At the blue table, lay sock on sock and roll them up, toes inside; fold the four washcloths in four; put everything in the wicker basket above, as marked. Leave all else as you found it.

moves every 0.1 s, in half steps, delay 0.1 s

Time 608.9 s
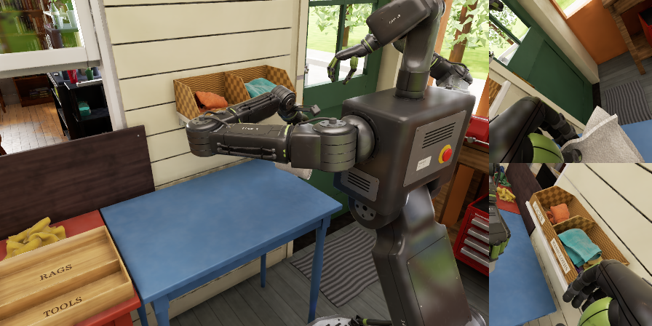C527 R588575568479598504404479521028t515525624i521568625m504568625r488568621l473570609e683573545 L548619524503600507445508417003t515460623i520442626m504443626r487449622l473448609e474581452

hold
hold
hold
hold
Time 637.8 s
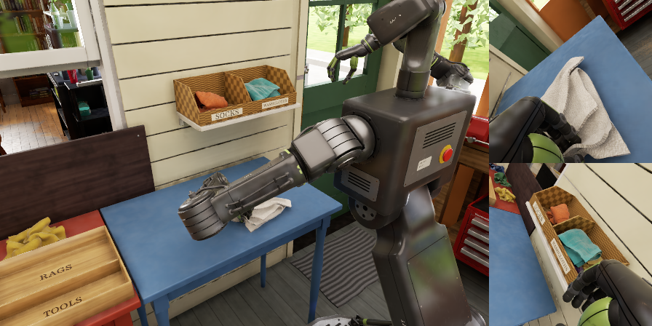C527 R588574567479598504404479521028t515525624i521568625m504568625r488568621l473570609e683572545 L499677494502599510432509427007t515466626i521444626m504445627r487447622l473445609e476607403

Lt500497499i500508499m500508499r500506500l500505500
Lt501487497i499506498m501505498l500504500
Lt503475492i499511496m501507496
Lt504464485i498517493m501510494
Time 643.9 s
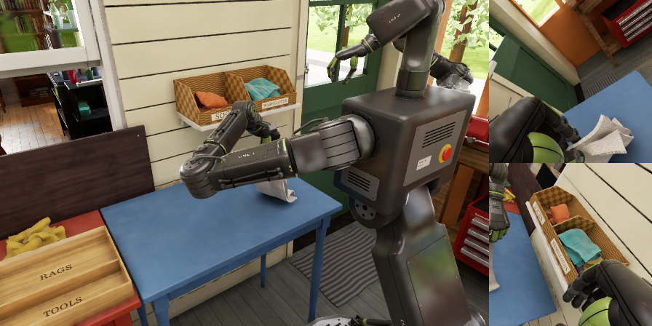C527 R588574567479598504404479521028t515525624i521568625m504568625r488568621l473570609e683572545 L522628517499600506426503433000t516462625i524446626m503450626r487453622l473451609e473598434

L508466502
L506472501500502500500
L503480498
L502488499
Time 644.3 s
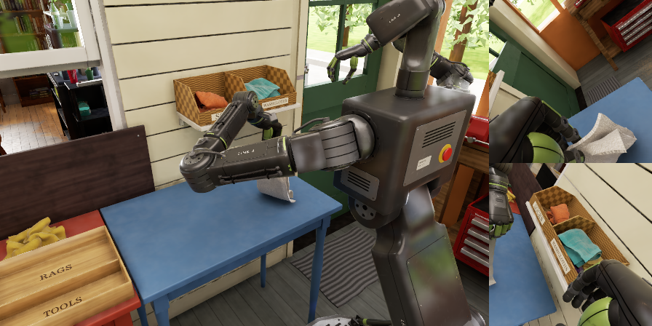C527 R588574567479598504404479521028t515525624i521568625m504568625r488568621l473570609e683572545 L523622518500600506424504435000t516462625i524446626m503450626r487453622l473451609e472597436

hold
L501498497
hold
hold
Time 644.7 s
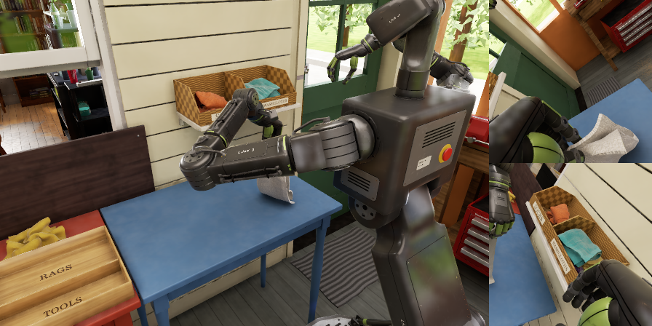C527 R588574567479598504404479521028t515525624i521568625m504568625r488568621l473570609e683572545 L523621518500600506424504435000t516462625i524446626m503450626r487453622l473451609e472596437

hold
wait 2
L502490499501502502500
L506482501501504502500
L508472502500504500500
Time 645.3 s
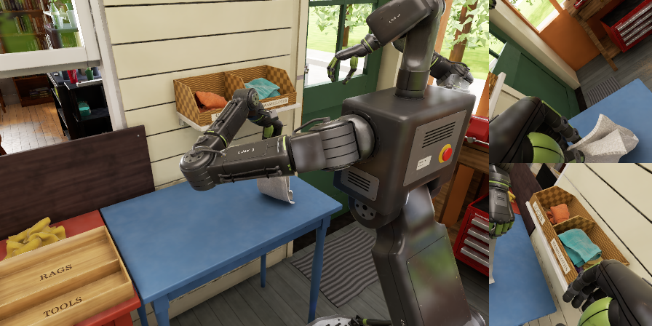C527 R588574567479598504404479521028t515525624i521568625m504568625r488568621l473570609e683572545 L523620518499600506424504435000t516462625i524446626m503450626r487453622l473451609e472596437

L509466504500506500500
L509464504500506500500
L511464502500506500500
L509472504500504500500
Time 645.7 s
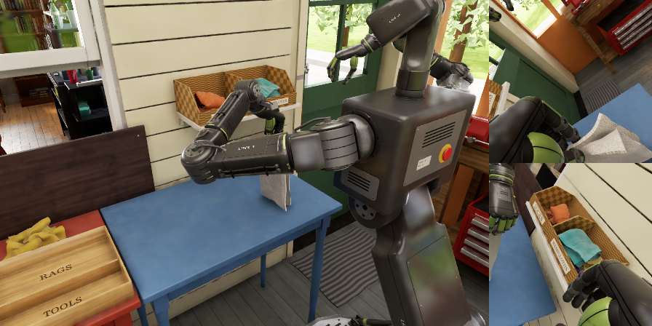C527 R588574568479598504404479521028t515525624i521568625m504568625r488568621l473570609e683572545 L525614519499600506421504438000t517462625i524446626m503450625r487453622l473451609e473593441

L506478501500504500500
L503486498
L501494497
hold
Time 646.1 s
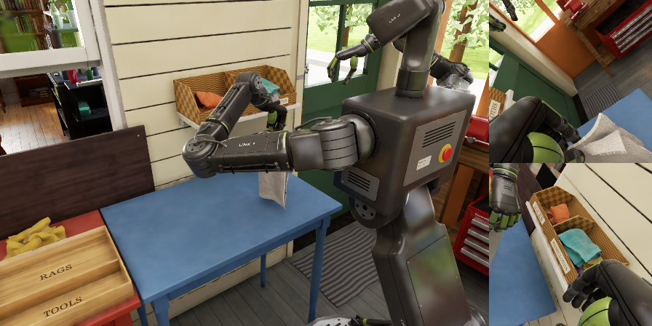C527 R588574568479598504404479521028t515525624i521568625m504568625r488568621l473570609e683572545 L527609520500600506420503440000t517462625i524446626m503450625r487453622l473451609e473591444

hold
hold
hold
hold
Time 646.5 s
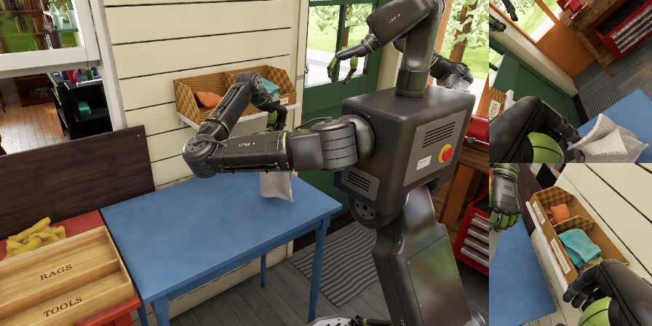C527 R588574567479598504404479521028t515525624i521568625m504568625r488568621l473570609e683572545 L527609520500600506420503440000t517462625i524446626m503451625r487453622l473451609e473591444

L498498497
hold
hold
hold
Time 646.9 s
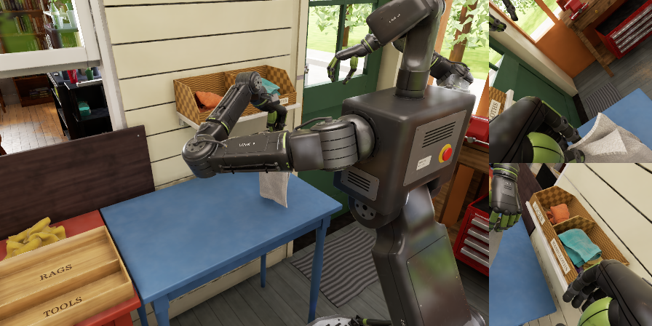C527 R588574568479598504404479521028t515525624i521568625m504568625r488568621l473570609e683572545 L526609520500600506420503440000t517462625i524446626m503451625r487453622l473451609e473591444

hold
hold
hold
hold
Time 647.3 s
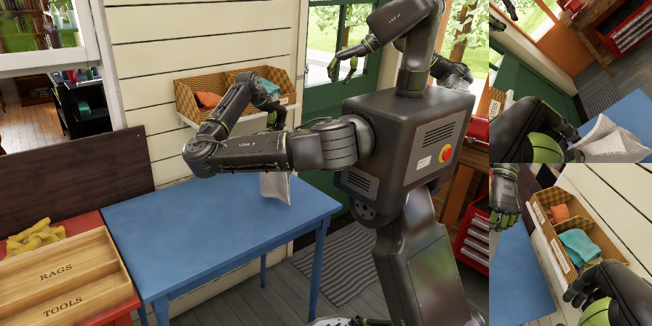C527 R588574568479598504404479521028t515525624i521568625m504568625r488568621l473570609e683572545 L526609520500600506420503440000t517462625i524446626m503451625r487453622l473451609e473592444

hold
hold
hold
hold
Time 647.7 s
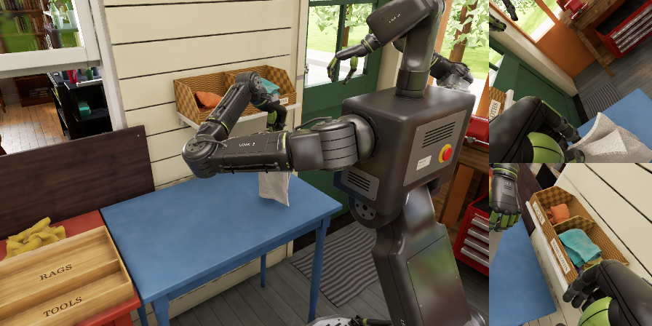C527 R588574568479598504404479521028t515525624i521568625m504568625r488568621l473570609e683572545 L526609520500600506420503440000t517462625i524446626m503451625r487453622l473451609e473591444

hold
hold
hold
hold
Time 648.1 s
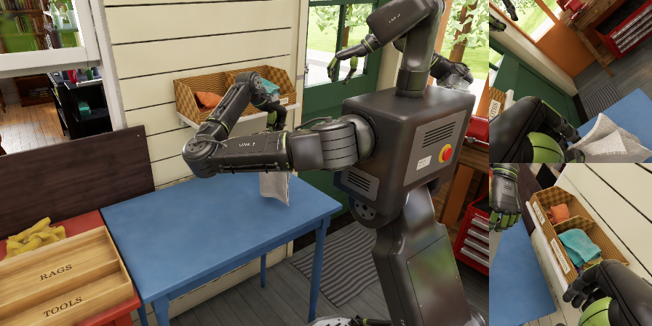C527 R588574568479598504404479521028t515525624i521568625m504568625r488568621l473570609e683572545 L526609520500600506420503440000t517462625i524446626m503451625r487453622l473451609e473591444

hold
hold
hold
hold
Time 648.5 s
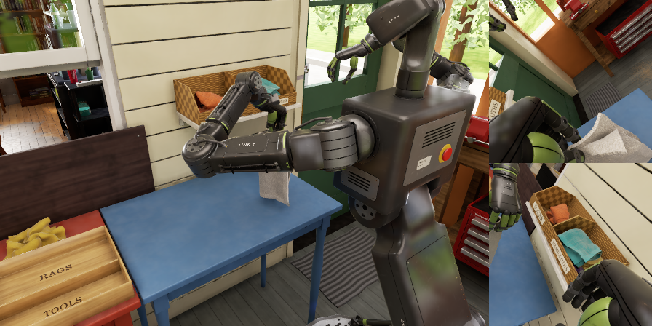C527 R588574568479598504404479521028t515525624i521568625m504568625r488568621l473570609e683572545 L526609520500600506420503440000t517462625i524446626m503451625r487453622l473451609e473591444

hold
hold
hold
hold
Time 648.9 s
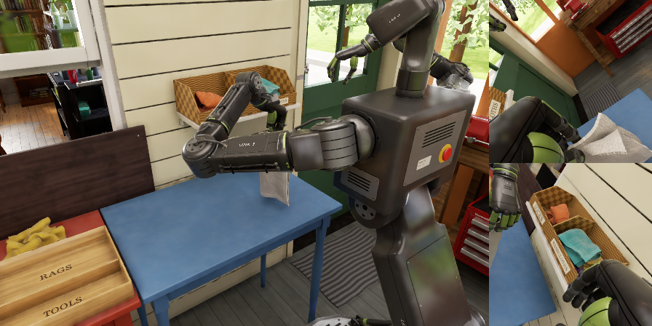C527 R588574568479598504404479521028t515525624i521568625m504568625r488568621l473570609e683572545 L526609520500600506420503440000t517462625i524446626m503451625r487453622l473451609e473591444

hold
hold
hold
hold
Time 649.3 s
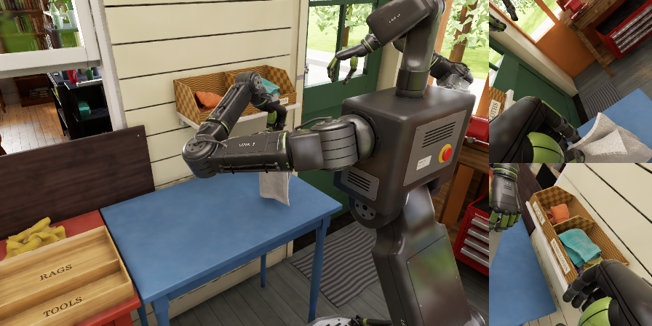C527 R588574568479598504404479521028t515525624i521568625m504568625r488568621l473570609e683572545 L526609520500600506420503440000t517462625i524446626m503451625r487453622l473451609e473591444

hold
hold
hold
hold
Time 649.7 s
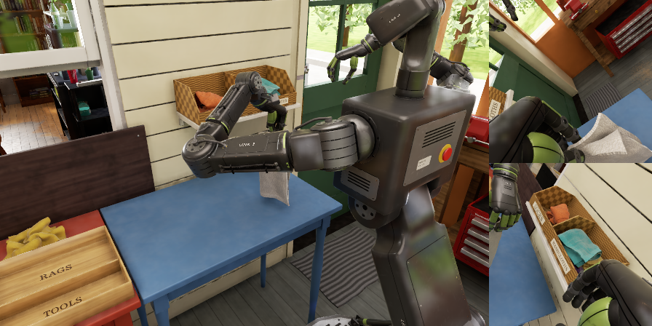C527 R588574568479598504404479521028t515525624i521568625m504568625r488568621l473570609e683572545 L526609520500600506420503440000t517462625i524446626m503451625r487453622l473451609e473591444

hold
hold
L497500495
L493502493
L488506489
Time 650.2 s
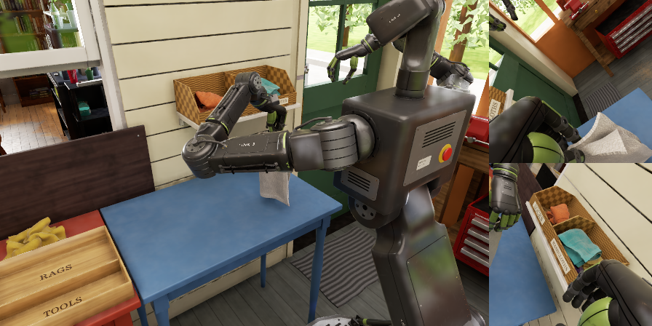C527 R588574568479598504404479521028t515525624i521568625m504568625r488568621l473570609e683572545 L526610520500600506420503440000t517462625i524446627m503451625r487453622l473451609e473592444

L486508485500502500500
L481512481500504500500
L474516478
L471520476500502500500
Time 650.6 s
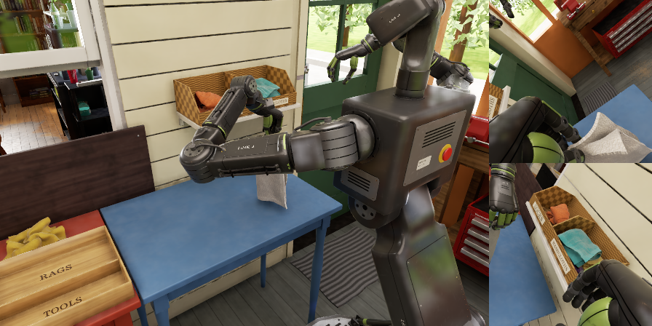C527 R588574568479598504404479521028t515525624i521568625m504568625r488568621l473570609e683572545 L521613516500600506419503442000t517462625i524446627m503451625r487453622l473451609e472593438

L468524473500504500500
L468526473
L468528473502502499500
L468528473e494504454
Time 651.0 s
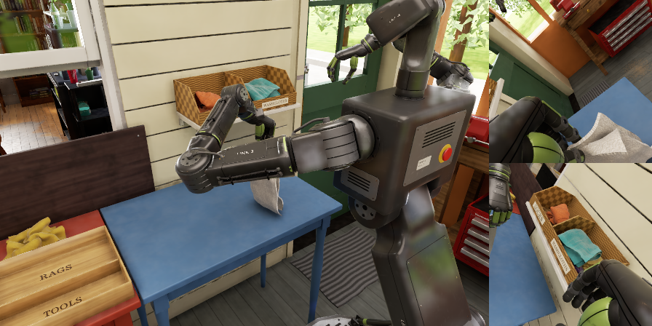C527 R588574567479598504404479521028t515525624i521568625m504568625r488568621l473570609e683572545 L515618512500600507418504443000t517462625i524446627m503451625r487453622l473451609e471595432

L471528473e496500460
L472530475500502500500
L472532475
L472532475502502499500
